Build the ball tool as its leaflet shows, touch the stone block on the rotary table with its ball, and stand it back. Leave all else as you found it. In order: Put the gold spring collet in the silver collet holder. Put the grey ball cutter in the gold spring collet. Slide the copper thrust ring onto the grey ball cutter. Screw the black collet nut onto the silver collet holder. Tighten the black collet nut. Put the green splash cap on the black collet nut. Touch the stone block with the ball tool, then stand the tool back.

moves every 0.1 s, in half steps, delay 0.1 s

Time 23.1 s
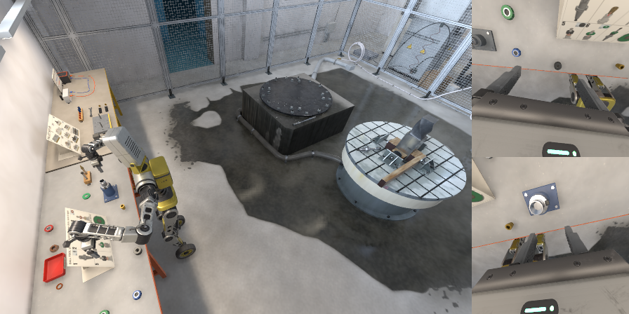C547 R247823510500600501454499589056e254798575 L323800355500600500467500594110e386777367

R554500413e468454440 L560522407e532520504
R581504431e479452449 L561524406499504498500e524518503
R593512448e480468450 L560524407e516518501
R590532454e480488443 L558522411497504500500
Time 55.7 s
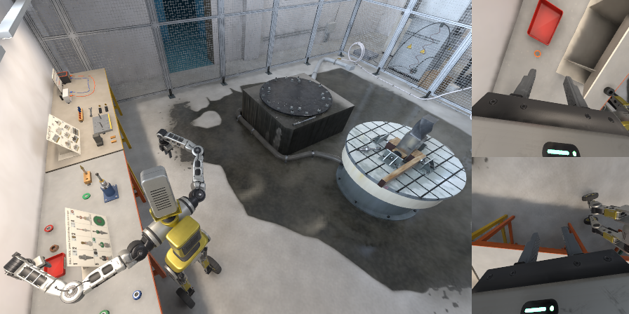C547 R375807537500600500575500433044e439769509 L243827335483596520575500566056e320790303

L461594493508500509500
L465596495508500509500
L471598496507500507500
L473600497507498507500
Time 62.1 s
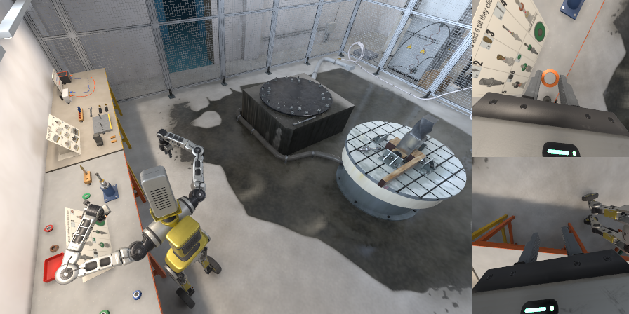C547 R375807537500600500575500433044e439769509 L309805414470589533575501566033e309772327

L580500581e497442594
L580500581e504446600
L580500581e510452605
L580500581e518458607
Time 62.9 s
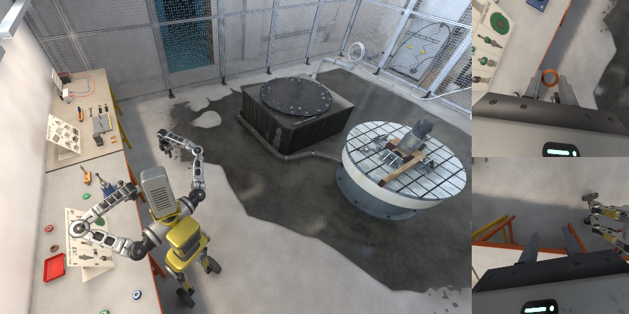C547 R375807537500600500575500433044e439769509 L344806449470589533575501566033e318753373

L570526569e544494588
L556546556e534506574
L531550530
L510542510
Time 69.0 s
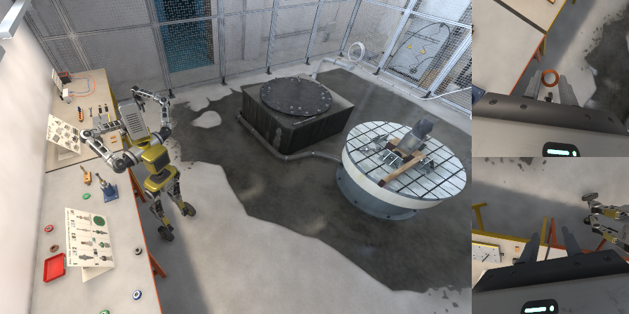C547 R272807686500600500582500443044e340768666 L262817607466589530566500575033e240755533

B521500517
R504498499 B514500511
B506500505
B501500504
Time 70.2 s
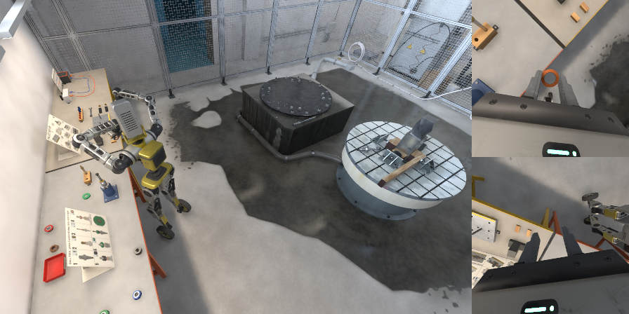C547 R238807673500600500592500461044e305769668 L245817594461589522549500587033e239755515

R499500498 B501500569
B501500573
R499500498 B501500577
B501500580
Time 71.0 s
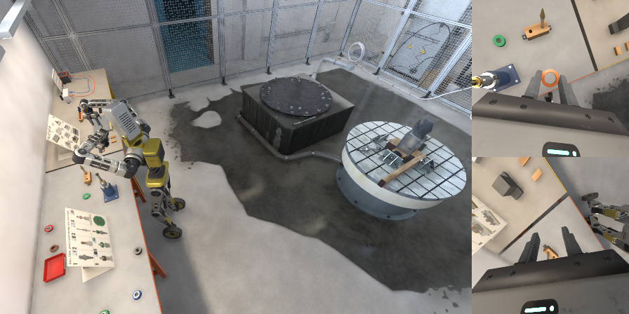C547 R188807616500600500600500509044e252769645 L232817550455589501502500600033e263755479

B501500579
B502500576
B502500573
B501500568
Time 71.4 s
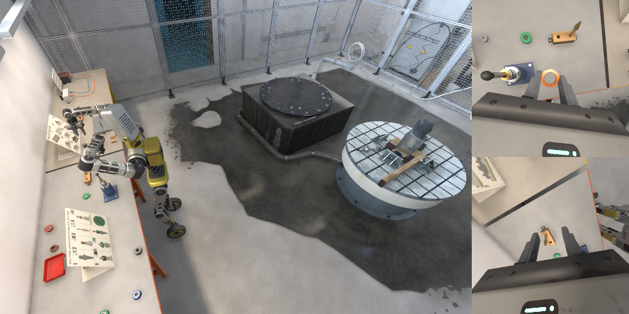C547 R176807583500600500595500532044e231769625 L233817528456589490479500598033e280755466

B500500563
B501500556
B501500550
R498500501 B501500542
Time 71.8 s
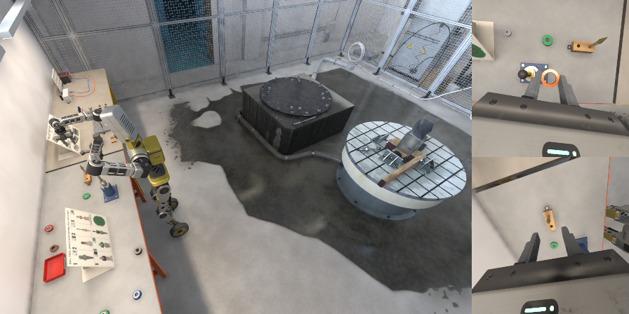C547 R172807559500600500589500546044e219769608 L237817514458589484464500593033e294755460

B500500534
R502498503 B500500525
B500500517
R500500503 L500500503 B501500509
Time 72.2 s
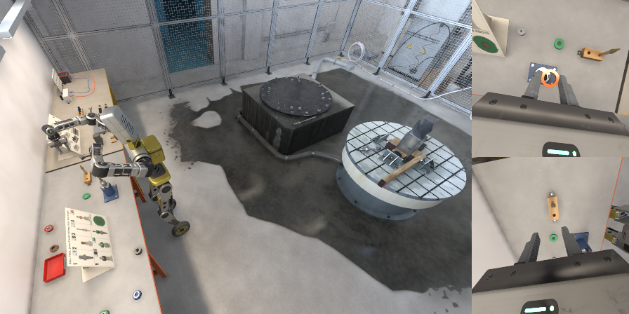C547 R172807544500600500584500555044e215768599 L241817506460589480456500590033e302755457

hold
hold
hold
R501500502
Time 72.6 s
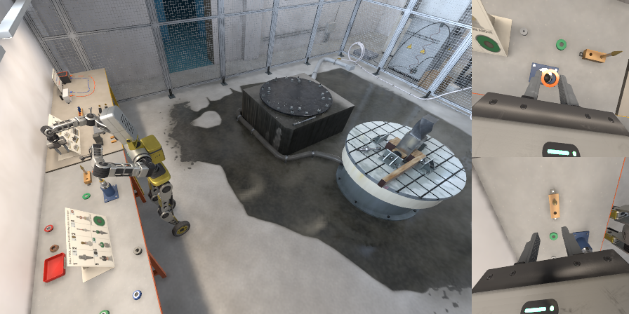C547 R172807543500600500583500555044e214769599 L241817505460589479455500589033e302755457

hold
hold
L504508495
L509516492
L507524493501500502500
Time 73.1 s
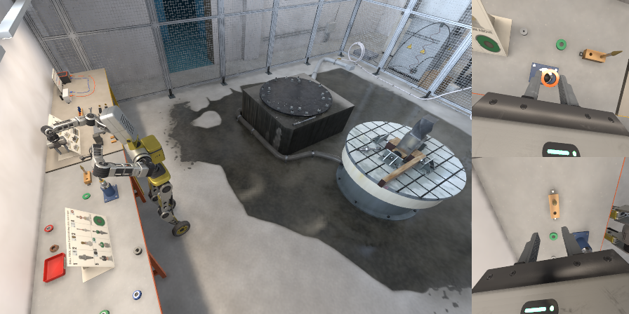C547 R172807543500600500583500555044e214769599 L241818505460589479455500589033e302755456

L505528497
L500528500
L500530500
L500540500
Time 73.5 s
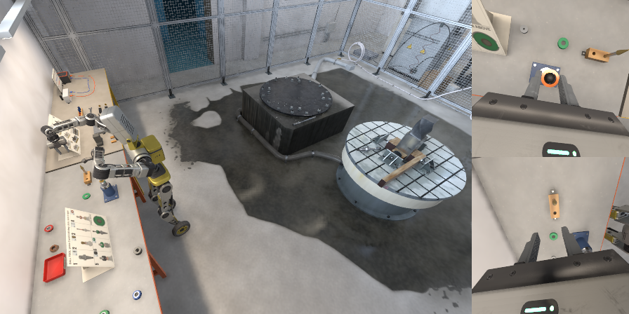C547 R172807543500600500583500555044e214769599 L242824504459589480455500589033e301758455

L500552500
L500560500
L500560500e480520506
L501548502
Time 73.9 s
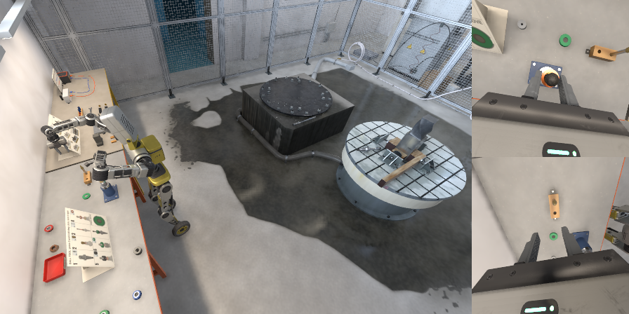C547 R172807543500600500583500555044e214769599 L242837504459589480455500589033e297762456

L501534502
L500526500
L500520500500500500517
L500510500
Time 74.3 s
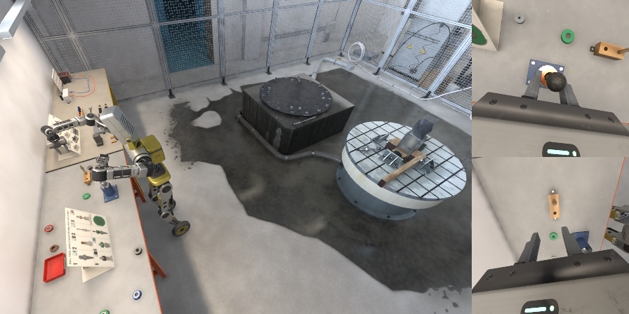C547 R172807543500600500583500555044e214769599 L242843504459589480455500589033e294765456

hold
hold
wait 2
L500482500
L500462500
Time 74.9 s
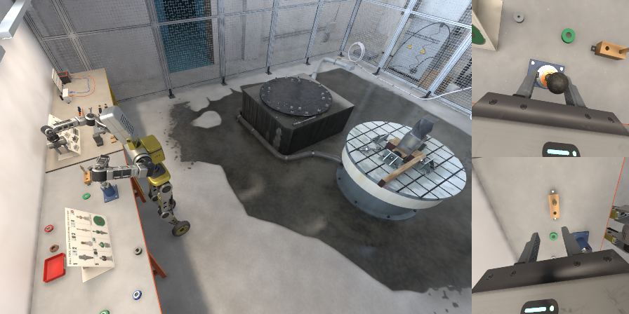C547 R172807543500600500583500555044e214769599 L242842504459589480455500589050e295765456

L500430500
L502408496500500500507e535458495
L515406480500500497500e549458483
L530422462501500494514
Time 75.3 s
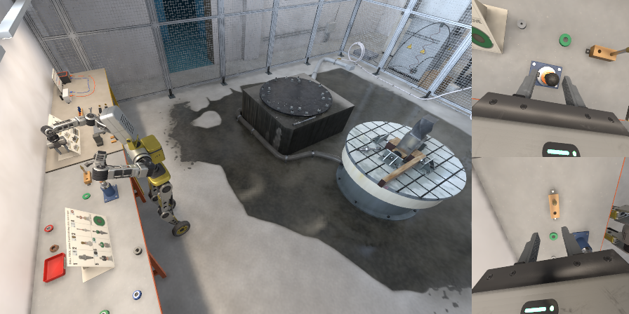C547 R172807543500600500583500555044e214769599 L242827503459589480455500589057e302757454

L549456437503500493500
L562486418503500493500
L565504408504500492500
L564512407504500492500e594528432
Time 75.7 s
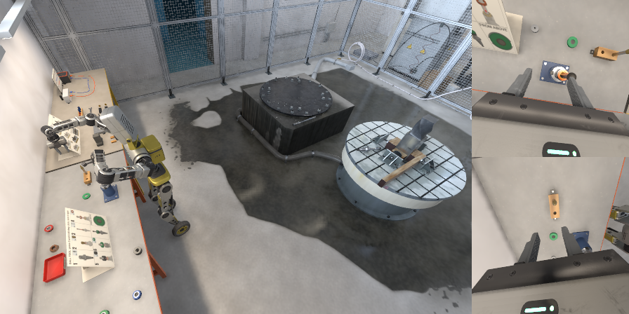C547 R172807543500600500583500555044e214769599 L254819489463591482455500589070e319759440

L561520406503500491500e597532443
L559524406503498491503
L556530405503498491500
L553532405503500491500
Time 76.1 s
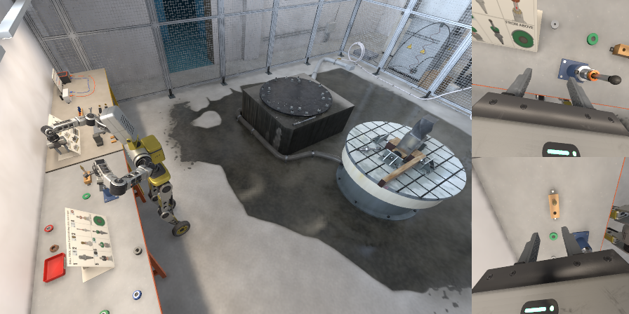C547 R172807543500600500583500555044e214769599 L267823469469594485455500589073e340768428

L551534406503500491500
L551534406503500491500e587548486
L555536408503500491500e586546494
L559534410503498493500e586548501
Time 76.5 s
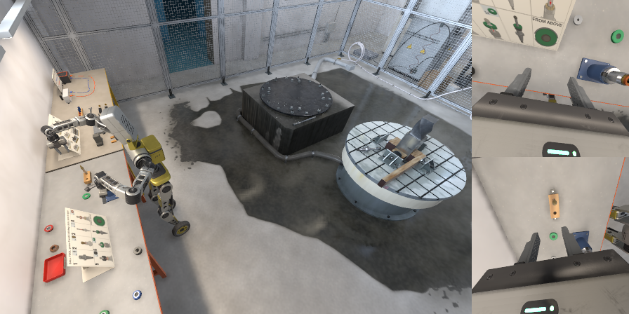C547 R172807543500600500583500555044e214769599 L278831448475596488455500589073e360779425

L567534414503498493500
L572534418503500491500
L576536423503500491500
L578536426503500491500
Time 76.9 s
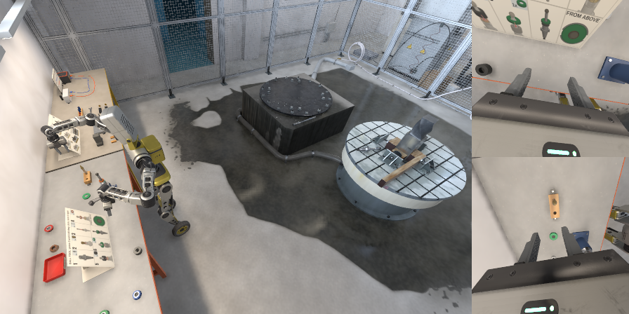C547 R172807543500600500583500555044e214769599 L293838430481598491455499589073e377790428

L579536428503500491500
L579536428503500491500
L576542427501500492500
L573550430503500491500
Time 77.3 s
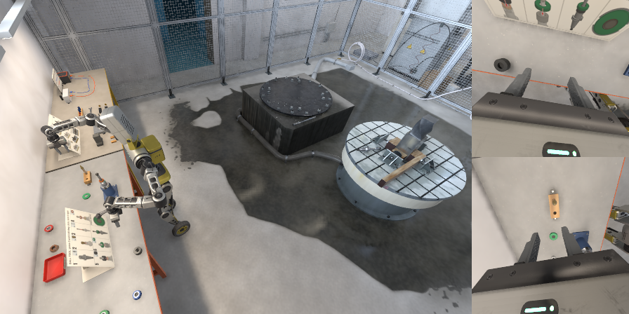C547 R172807543500600500583500555044e214769599 L312848413488599494455500589073e389798433

L567558432503500491500
L561564431503500491500
L555570432503498493500
L552576435503498493500
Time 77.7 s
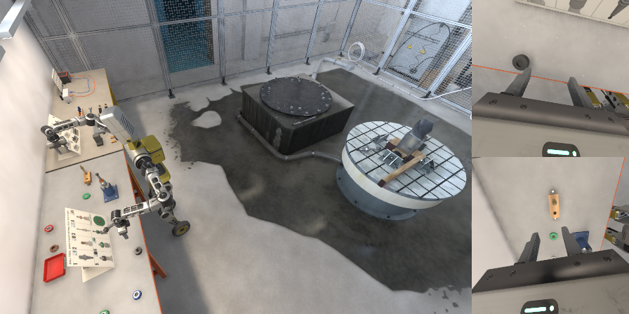C547 R172807543500600500583500555044e214769599 L326861398494600497455500589073e391800435

L550576439503500491500
L547570441501500492500
L534554454501500494500
L522536472500500497500
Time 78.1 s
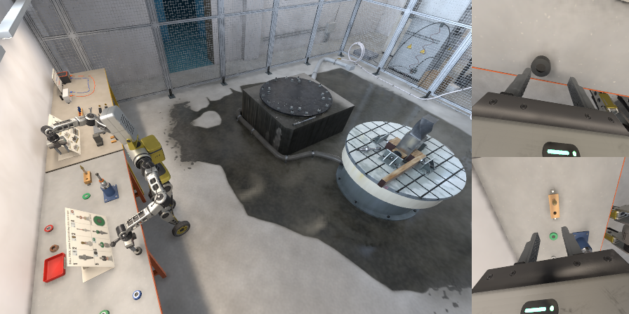C547 R172807543500600500583500555044e214769599 L335875387499600500455500589073e387799432

L510516486
hold
hold
hold
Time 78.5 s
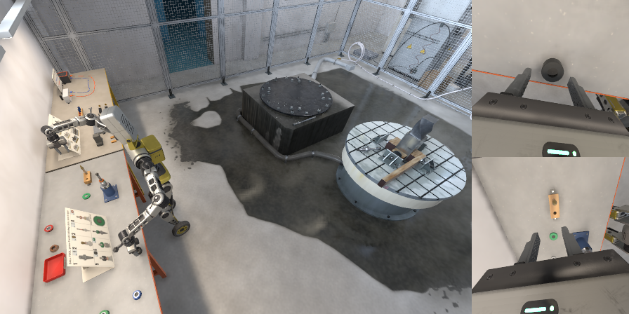C547 R172807543500600500583500555044e214769599 L337878384500600500455500589073e386799432

hold
L500516503
L498530504502500499500
L497536507
L496532505
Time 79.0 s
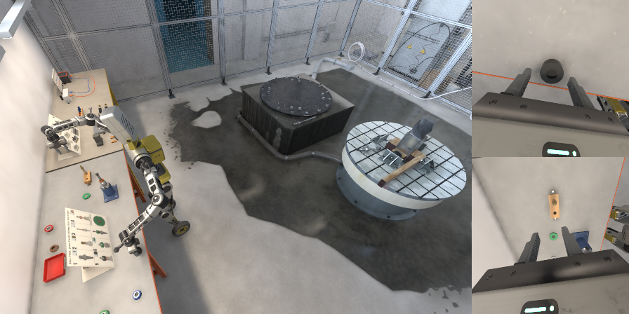C547 R172807543500600500583500555044e214769599 L337882385500600500455500589073e384800431

L501520504
hold
L500500500
L499500498500500500460
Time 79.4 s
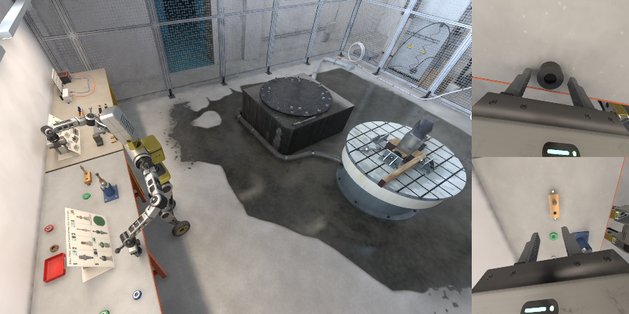C547 R172807543500600500583500555044e214769599 L337886385500600500455500589073e384800430

L500500500500500500460
L500500500500500500460
L500500500500500500490
L500500500500500500490
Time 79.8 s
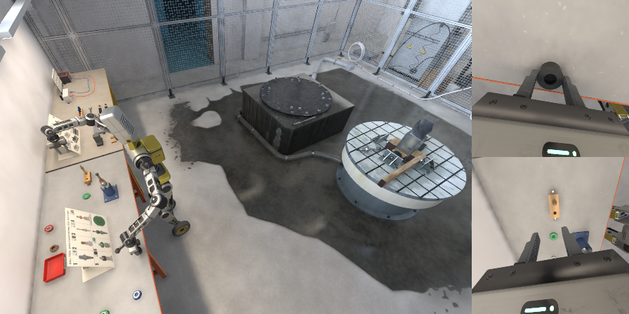C547 R172807543500600500583500555044e214769599 L337886385500600500455500589050e383800430

L500500500500500500490
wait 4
L498482501
L495462503498500501500
L483436517498498501500
L471416532500496500500
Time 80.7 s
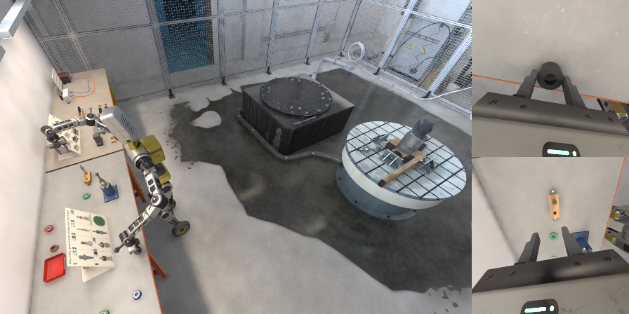C547 R172807543500600500583500555044e214769599 L336881386500600500454500589050e386799432

L464404542500494500500
L462404546500494500500
L460404547500494500500
L457404547503494500500
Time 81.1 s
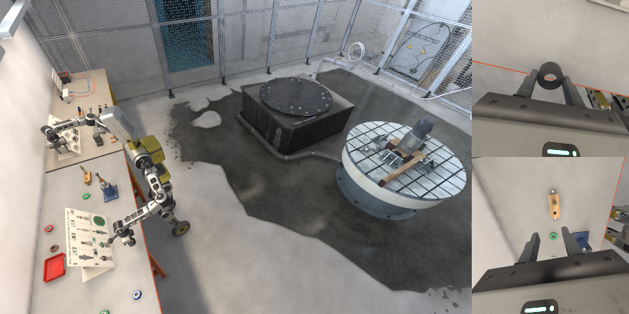C547 R172807543500600500583500555044e214769599 L328861395500600499451501587050e389799434

L457404547503494500500
L459404546502494499500
L459404546500494500500
L457404547500494500500
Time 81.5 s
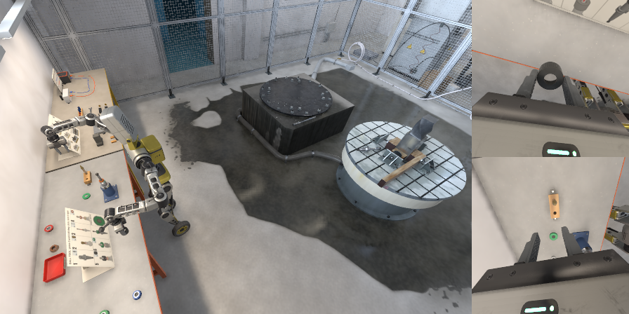C547 R172807543500600500583500555044e214769599 L318837406500600499446500584050e385796431

L458404549500494500500e463464485
L457408550502494499500
L451416556500494500500
L442432564501494502500
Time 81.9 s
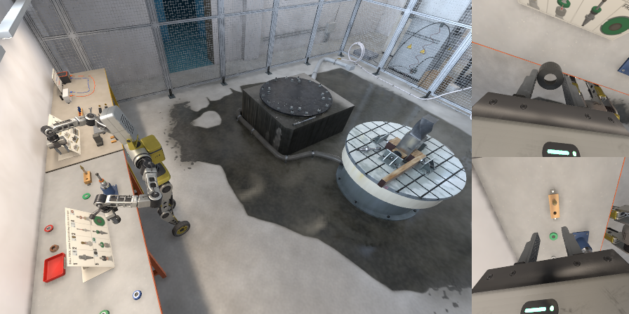C547 R172807543500600500583500555044e214769599 L310820415500600500443500582050e376787427

L434450573501494502500
L428468579502494499500e435454491
L426486583502494499500e431456495
L426496586500494500500e427458500
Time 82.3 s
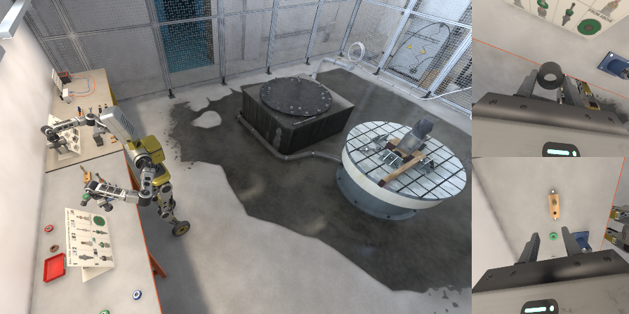C547 R172807543500600500583500555044e214768599 L294810434500600500439500579050e361778425

L426500586501494502500
L425500584501494502500
L423500585501494502500
L423500585501494502500
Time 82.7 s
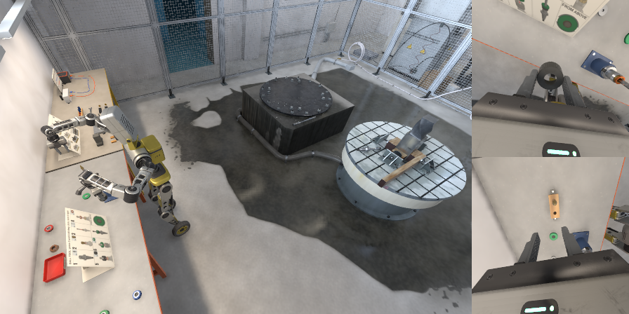C547 R172807543500600500583500555044e214769599 L280810450500600500436500576050e343770427

L425502584501494502500e408468530
L425502584500494500500e409470537
L425502584500494500500e409476544
L425504584501494502500e409484548
